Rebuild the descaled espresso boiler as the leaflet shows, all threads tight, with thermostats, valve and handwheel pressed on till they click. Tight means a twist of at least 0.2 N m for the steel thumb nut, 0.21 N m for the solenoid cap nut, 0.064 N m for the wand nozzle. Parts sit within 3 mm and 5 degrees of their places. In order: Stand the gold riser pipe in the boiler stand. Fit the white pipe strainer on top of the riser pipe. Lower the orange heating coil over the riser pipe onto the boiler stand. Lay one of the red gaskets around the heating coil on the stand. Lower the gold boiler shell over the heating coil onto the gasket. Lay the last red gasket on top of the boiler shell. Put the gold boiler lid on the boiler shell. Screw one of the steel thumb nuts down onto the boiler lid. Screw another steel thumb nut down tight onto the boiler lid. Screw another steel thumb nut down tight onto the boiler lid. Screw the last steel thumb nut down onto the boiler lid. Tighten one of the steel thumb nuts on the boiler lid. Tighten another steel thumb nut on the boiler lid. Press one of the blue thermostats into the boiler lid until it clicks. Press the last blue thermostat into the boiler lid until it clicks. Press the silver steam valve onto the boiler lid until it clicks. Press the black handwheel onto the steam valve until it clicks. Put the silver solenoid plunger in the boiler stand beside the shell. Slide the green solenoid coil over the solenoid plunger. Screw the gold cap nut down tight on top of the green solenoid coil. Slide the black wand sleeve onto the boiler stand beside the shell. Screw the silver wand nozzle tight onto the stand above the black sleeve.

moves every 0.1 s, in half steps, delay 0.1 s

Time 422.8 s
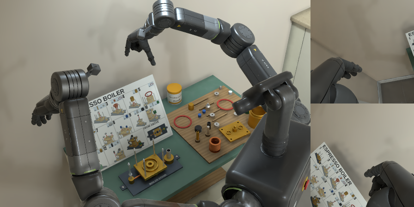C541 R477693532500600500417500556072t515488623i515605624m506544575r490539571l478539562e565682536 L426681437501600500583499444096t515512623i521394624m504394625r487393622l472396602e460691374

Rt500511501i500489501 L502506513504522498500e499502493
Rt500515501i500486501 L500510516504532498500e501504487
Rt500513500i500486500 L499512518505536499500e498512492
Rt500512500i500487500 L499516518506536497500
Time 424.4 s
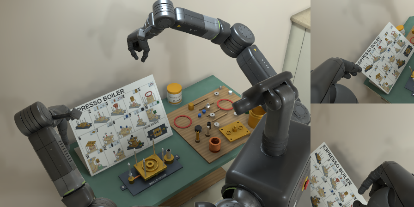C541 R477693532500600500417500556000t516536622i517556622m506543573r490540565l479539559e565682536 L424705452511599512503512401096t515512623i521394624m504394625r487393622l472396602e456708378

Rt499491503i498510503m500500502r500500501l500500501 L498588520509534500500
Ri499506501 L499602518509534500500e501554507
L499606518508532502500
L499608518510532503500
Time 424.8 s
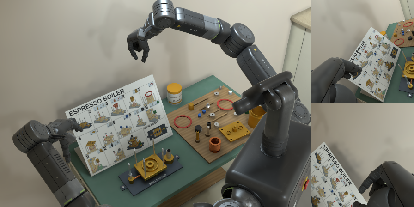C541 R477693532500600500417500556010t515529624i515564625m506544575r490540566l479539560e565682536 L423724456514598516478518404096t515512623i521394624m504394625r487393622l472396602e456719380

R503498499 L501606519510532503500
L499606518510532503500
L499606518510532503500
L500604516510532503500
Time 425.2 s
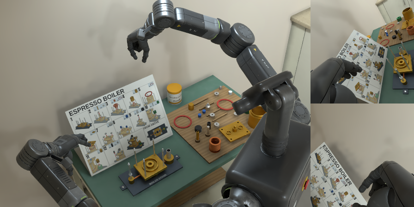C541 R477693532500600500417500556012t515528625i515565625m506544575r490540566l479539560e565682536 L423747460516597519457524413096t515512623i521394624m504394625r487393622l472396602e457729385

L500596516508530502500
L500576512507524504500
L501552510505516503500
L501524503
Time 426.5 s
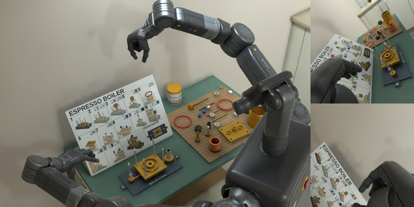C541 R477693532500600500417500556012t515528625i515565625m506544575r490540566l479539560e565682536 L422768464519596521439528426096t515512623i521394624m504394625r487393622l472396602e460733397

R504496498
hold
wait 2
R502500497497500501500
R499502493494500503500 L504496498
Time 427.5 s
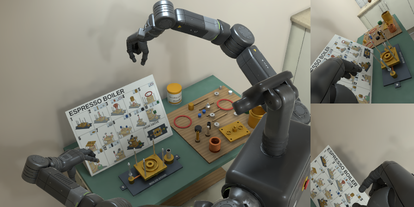C541 R475695529496600491417501556012t515528625i515565625m506544575r490540566l479539560e565684537 L423767464518596521439528426096t515512623i521394624m504394625r487393622l472396602e460734397

R482516455452508519500e513522517
R483516449445508519500e514528520 L503498499
R486510444435512518500e516532521
R488502440426514518500e522534522
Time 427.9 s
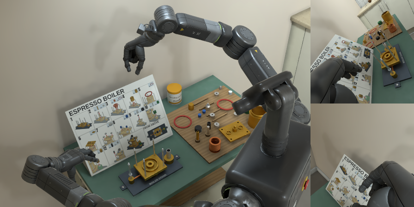C541 R471698519483591462420509559012t515528625i515565625m506544575r490540566l479539560e568688540 L423767464519596521439528426096t515512623i521394624m504394625r487393622l472396602e460734397

R490494441416518514500e525532521
R493486443406522508500e527540522
R498474451396524505500e527542522
R505468464388526498500e536542523
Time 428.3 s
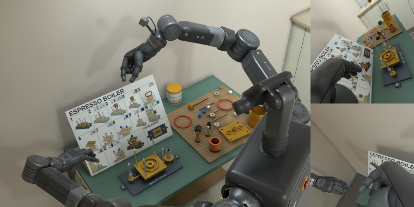C541 R467696506467553422425536556012t515528625i515565625m506544575r490540566l479539560e573695545 L423767464519596521439528426096t515512623i521394624m504394625r487393622l472396602e460734397

R508460482380528492500e537542521
R509458500374528486500e538546522
R510462522367528479500e538544517
R511472545364528473500e542542515
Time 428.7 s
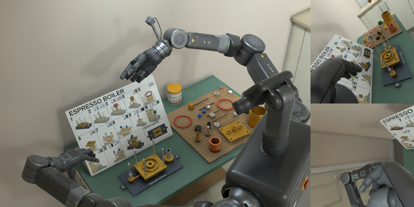C541 R467686501450482415436574522012t515528625i515565625m506544575r490540566l479539560e580703549 L423767464519596521439528426096t515512623i521394624m504394625r487393622l472396602e460734397

R511486566359528468500e548542513
R514504581358528467500
R516528594356528466500
R520552599354528465500
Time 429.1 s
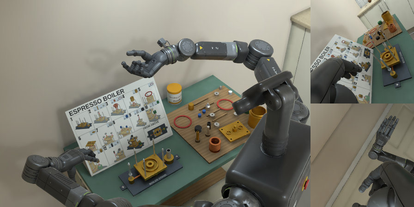C541 R468681516428436474451574454012t515528625i515565625m506544575r490540566l479539560e590711552 L423767464519596521439528426096t515512623i521394624m504394625r487393622l472396602e460734397

R524578599357528465500
R533600595356530466500
R544618585361534469500e549528498
R554630570367540471500
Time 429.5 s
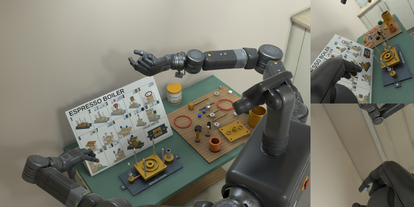C541 R473698539417469547448513415012t515528625i515565625m506544575r490540566l479539560e601718553 L423767464519596521439528426096t515512623i521394624m504394625r487393622l472396602e460734397

R565638555373544472500
R575642538380546473500e545512493
R582638521390550474500
R587630508400552473500
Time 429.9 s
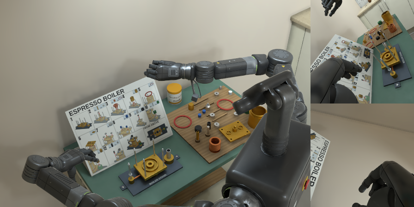C541 R486729553436541565423459450012t515528625i515565625m506544575r490540566l479539560e612722552 L423767464519596521439528426096t515512623i521394624m504394625r487393622l472396602e460734397

R593622495409552474500
R593608486422552476500
R591594478433550476500
R586580475442548476500
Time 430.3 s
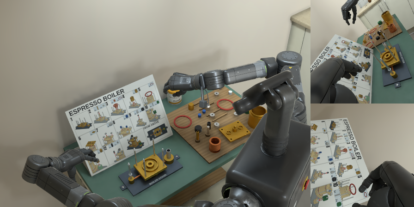C541 R506757552468586541409461510012t515528625i515565625m506544575r490540566l479539560e621723550 L423767464518596521439528426096t515512623i521394624m504394625r487393622l472396602e460734397

R578566473451544477500
R570554473461538480500
R560542475469532482500
R549530479476526486500
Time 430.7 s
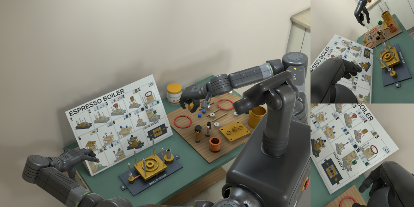C541 R523772546491599513414486549012t515528625i515565625m506544575r490540566l479539560e626723548 L423767464518596521439528426096t515512623i521394624m504394625r487393622l472396602e460734397

R537520484484518488500
R522510490491510492500
R510502494
hold
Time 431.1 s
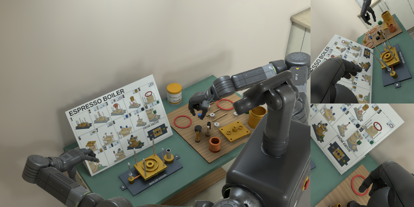C541 R532778542500600500421500562012t515528625i515565625m506544575r490540566l479539560e628723547 L423767464518596521439528426096t515512623i521394624m504394625r487393622l472396602e460734397

R499498497500500500500
R499498497
hold
hold
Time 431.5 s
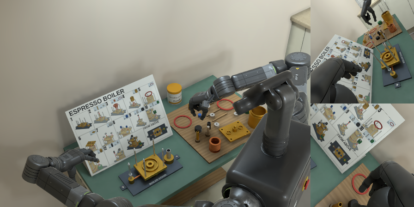C541 R532778542500600500421500562012t515528625i515565625m506544575r490540566l479539560e628723547 L423767464518596521439528426096t515512623i521394624m504394625r487393622l472396602e460734397

hold
R499496497
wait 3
R501516498
R502538497
R502566497
R501578498
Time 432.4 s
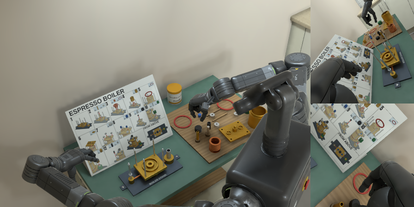C541 R532781542500600500421500562012t515528625i515565625m506544575r490540566l479539560e628724547 L423767464518596521439528426096t515512623i521394624m504394625r487393622l472396602e460734397

R501568498
R501546498
R502522497
R502506497
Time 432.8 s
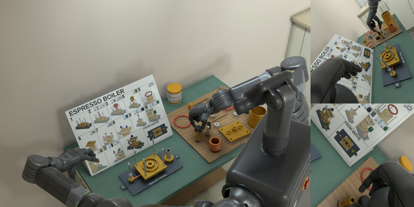C541 R532795542500600500421500562012t515528625i515565625m506544575r490540566l479539560e626728547 L423767464518596521439528426096t515512623i521394624m504394625r487393622l472396602e460734397

hold
hold
hold
R500510500e495500501
R500522500502502501500e490506501
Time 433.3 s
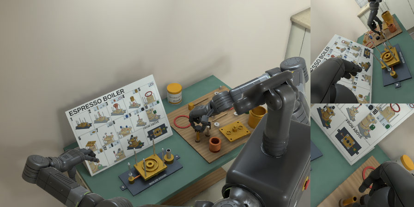C541 R532796542500600500421500562012t515528625i515565625m506544575r490540566l479539560e626729547 L423767464518596521439528426096t515512623i521394624m504394625r487393622l472396602e460734397

R501530498e490508501
R500528496
hold
R501504498
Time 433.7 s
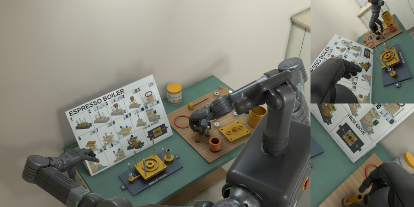C541 R532802542500600500422499563012t515528625i515565625m506544575r490540566l479539560e624730548 L423767464518596521439528426096t515512623i521394624m504394625r487393622l472396602e460734397

hold
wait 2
Rt500506500i500496500
hold
Rt500506500i500496500
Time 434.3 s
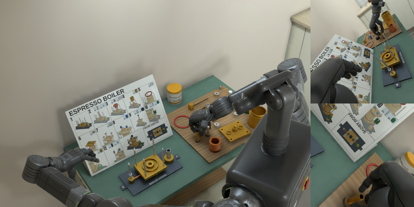C541 R532803542500600500422499563010t515529625i515564625m506544575r490540566l479539560e624730548 L423767464518596521439528426096t515512623i521394624m504394625r487393622l472396602e460734397

Rt500505500i500495500
Rt500505500
Rt500505500i500495500
Rt501503499i501497499m500500499
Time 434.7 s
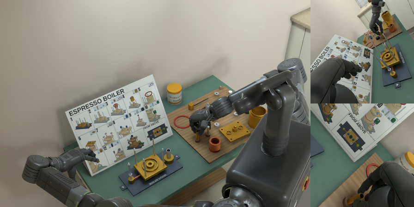C541 R532803542500600500422499563001t515536625i516560626m506543575r490540566l479539560e624730548 L423767464518596521439528426096t515512623i521394624m504394625r487393622l472396602e460734397

Rt501507497i501493497m500500497r500500497l500500498
R501490498l501500497
R501478498t501509497i501492498m500500497r500500497
R501468498m500500497r500500497l501501497
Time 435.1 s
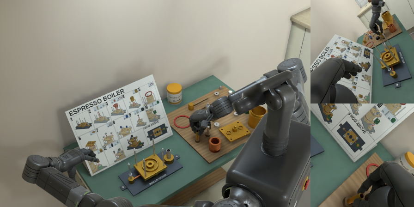C541 R532802542500600500422500563000t515536624i516558625m506544572r490540564l479539558e624730548 L423767464518596521439528426096t515512623i521394624m504394625r487393622l472396602e460734397

R501468498m500500497r500500497
R499474497m500500497r500500497l500500498
Rm500500497r500500497l500500498
hold
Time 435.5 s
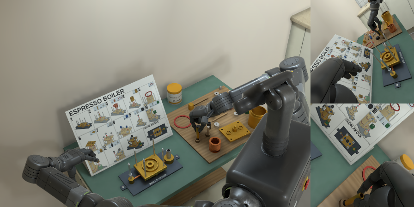C541 R532797542500600500422499563000t515537624i516558626m506544569r490540561l479540555e625728548 L423767464518596521439528426096t515512623i521394624m504394625r487393622l472396602e460734397

R501498498t500508498m500500497r500501498l500501498
hold
R500496496
R488490489500502500500m500501499r499502499
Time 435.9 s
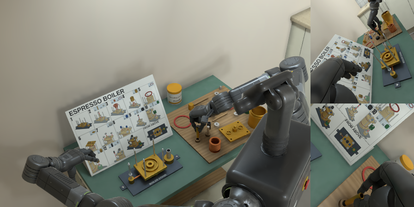C541 R532797542500600500422499563000t515537624i516558626m506544566r490541558l479541553e625728548 L423767464518596521439528426096t515512623i521394624m504394625r487393622l472396602e460734397

R473484478500504500500
R453474462500506500500
R436466447500508500500
R424460439503510499500e391524514
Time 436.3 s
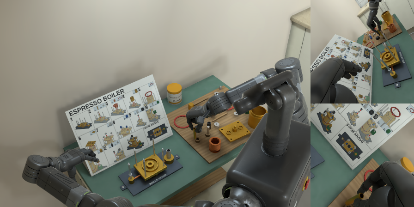C541 R527794538500600500424500565000t515537625i516558626m507545565r490542557l478541552e619731549 L423767464518596521439528426096t515512623i521394624m504394625r487393622l472396602e460734397

R419458436503512499500e376518508
R419456436502512501500
R420456434502510501500
R422458435502510501500
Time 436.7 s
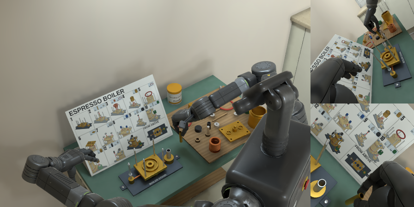C541 R510786526500600501429499570000t515537625i516558626m507545565r490542557l478541552e595735550 L423767464518596521439528426096t515512623i521394624m504394625r487393622l472396602e460734397

R421460437502512501500
R421462437500512500500e379496461
R419466436502510501500e384492453
R424494439502510501500e401502448
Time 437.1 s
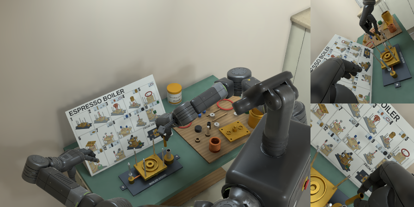C541 R493778512500600502435498576000t515537625i516558626m507545565r490542557l478541552e570736544 L423767464518596521439528426096t515512623i521394624m504394625r487393622l472396602e460734397

R432526445502510501500e420516447
R458552465
R481558485
R499546497
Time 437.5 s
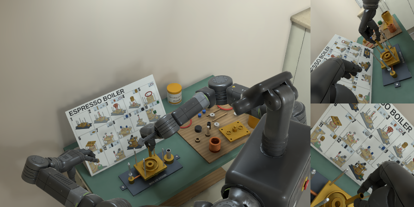C541 R480782502500600503440498580000t515537625i516558626m507545565r490542557l478541552e553738534 L422768464519596521439528426096t515512623i521394624m504394625r487393622l472396602e460734397

R502530501
R503516499499500502500
R503512499
hold
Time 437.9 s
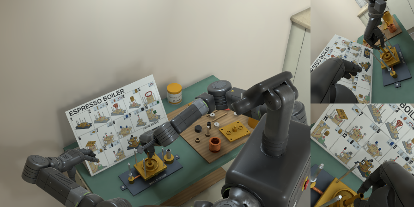C541 R479789501499600503440497580000t515537625i516558626m507545565r490542557l478541552e553743533 L423767464518596521439528426096t515512623i521394624m504394625r487393622l472396602e460734397

hold
hold
hold
Rt502508498
R502498501
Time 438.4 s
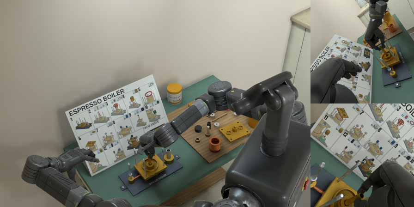C541 R479790501499600503440497580000t515537625i516558626m507545565r490542557l478541552e554743533 L422767464519596521439528426096t515512623i521394624m504394625r487393622l472396602e460734397

R503498502
hold
hold
hold
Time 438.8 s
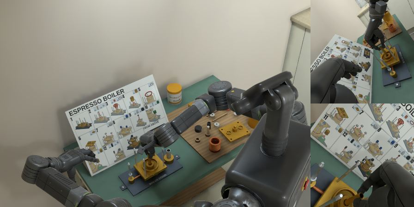C541 R479790501499600503440497580000t516537625i516558626m507545565r490542557l478541552e554743533 L422767464519596521439528426096t515512623i521394624m504394625r487393622l472396602e460734397

R503498499502500504500
R505500499504500505500
R505506499
R504508500
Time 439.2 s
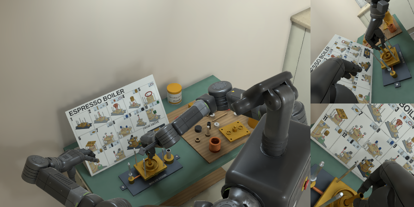C541 R480791501497600504440495580000t516537625i516558626m507545565r490542557l478541552e554743533 L422767464519596521439528426096t515512623i521394624m504394625r487393622l472396602e460734397

R502510501
R502510501
R502510501
R501508498
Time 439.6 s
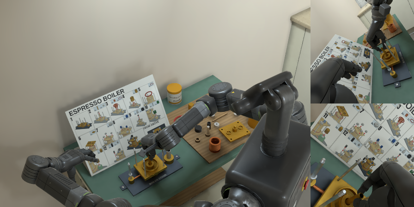C541 R480793502497600505440495580000t516537625i516558626m507545565r490542557l478541552e555745533 L422767464519596521439528426096t515512623i521394624m504394625r487393622l472396602e460734397

R503504499
hold
hold
Rt500504499i501496499
Rt500499500i500499500
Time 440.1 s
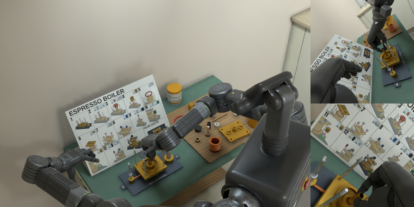C541 R480794501497600504440495580000t516537625i516558626m507545565r490542557l478541552e555745533 L422767464519596521439528426096t515512623i521394624m504394625r487393622l472396602e460734397

Ri500501500
Rt500498500i499502500
Rt500498500i499503500
Rt500497500
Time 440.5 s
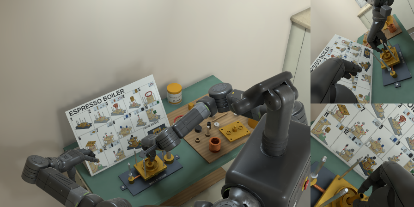C541 R480794501497600504440495580003t515535625i515560626m507545565r490542557l478541552e555745533 L422767464519596521439528426096t515512623i521394624m504394625r487393622l472396602e460734397

Rt500494500i500504500m500500502r500498502l500499502
Rt500496499m500499506r500498504l501498503
Rr501497504l501499505
Rm500501504r500500505
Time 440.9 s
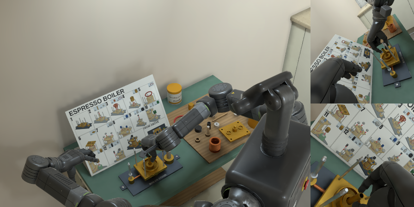C541 R480794501497600504440495580010t515530624i515564626m507544569r490540560l479539555e555746533 L422767464519596521439528426096t515512623i521394624m504394625r487393622l472396602e460734397

Ri500500499m500500502r500500504l500500503
Rm500500502r500501503
Rr500500502l500500502
Rm500500502
Rr500500501
hold
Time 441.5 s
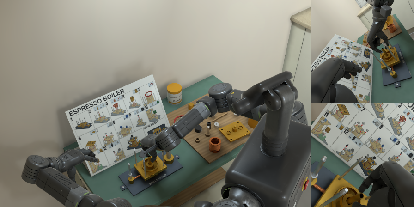C541 R480794501497600504440495580010t515530624i516564625m507544573r490540566l479539560e555746533 L422767464519596521439528426096t515512623i521394624m504394625r487393622l472396602e460734397

Rm500499501
R500496500t500496500i500504500
R500480500
R502456501e494476506
R507426504i499501500e495460513
R514408512e503452520
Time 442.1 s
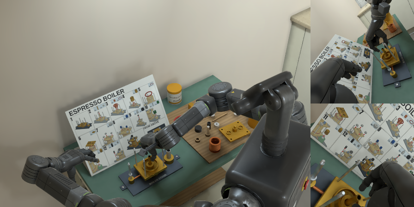C541 R479790501497600504440495580015t515526624i516568625m507543574r490540566l479539560e554743533 L422767464519596521439528426096t515512623i521394624m504394625r487393622l472396602e460734397

R533412535
R553434560
R569474581498502499500
R574504588e605492550
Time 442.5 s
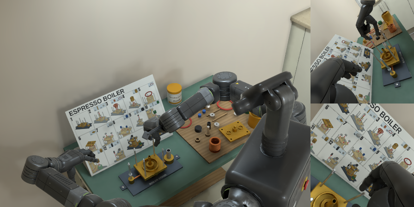C541 R485774508497600505440495580015t515526624i515568625m507543574r490540566l479539560e560735540 L422767464519596522439528426096t515512623i521394624m504394625r487393622l472396602e460734397

R576524589498500499500e613496544
R576526589e618494535
R577528587e619494526
R577524587
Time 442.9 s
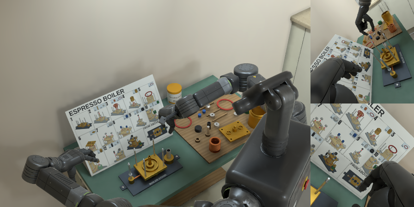C541 R500777526497600503440496580015t515526624i515568625m507543574r490540566l479539560e583734549 L423767464519596521439528426096t515512623i521394624m504394625r487393622l472396602e460734397

R577526587498500499500
R572524587
R572526587
R573526585
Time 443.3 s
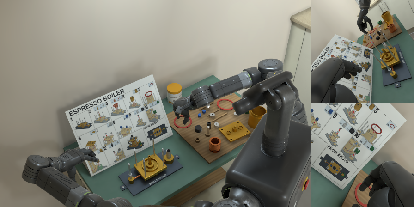C541 R516783545498600502440497580015t515526624i515568625m507543574r490540566l479539560e607732551 L423767464518596521439528426096t515512623i521394624m504394625r487393622l472396602e460734397

R575526586
R575526586
R575524586498500499500
R573524585
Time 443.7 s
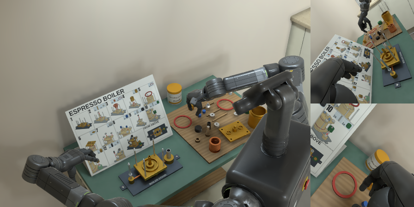C541 R531789563498600502440497580015t515526624i515568625m507543574r490540566l479539560e625727548 L423767464518596521439528426096t515512623i521394624m504394625r487393622l472396602e460734397

R573524585
R575526586501502498500
R573524585
R574524584500500500500
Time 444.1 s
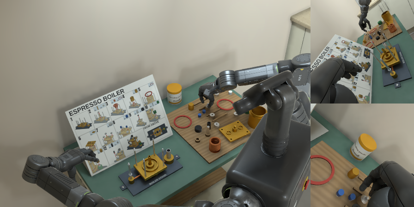C541 R546795582499600501440498580015t515526624i515568625m507543574r490540566l479539560e636723544 L423767464518596521439528426096t515512623i521394624m504394625r487393622l472396602e460734397

R573524585500500500500
R573526585
R573524585500500500500
R573524585
